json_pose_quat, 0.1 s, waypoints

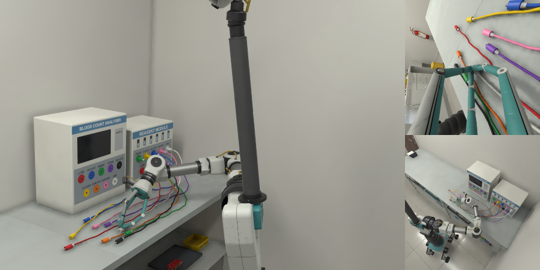R 518 -196 923, 22 76 -61, -16 -59 -79, 0, tips 0 -5 199, 6 1 199, -7 -1 199. Base. Camera -3 1280 1660, 15 -96 -23, -98 -17 6
{"arm": {"position": [0.518, -0.196, 0.923], "rotation": [0.438, -0.888, 0.124, -0.064], "gripper": 0.000, "thumb": [0.000, -0.005, 0.199], "index": [0.006, 0.001, 0.199], "middle": [-0.007, -0.001, 0.199]}, "base": [0.000, 0.000, 0.000]}

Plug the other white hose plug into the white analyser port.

{"arm": {"position": [0.518, -0.196, 0.917], "rotation": [0.435, -0.889, 0.128, -0.064], "thumb": [0.000, 0.004, 0.195], "index": [-0.006, -0.003, 0.194], "middle": [0.007, -0.004, 0.194]}}
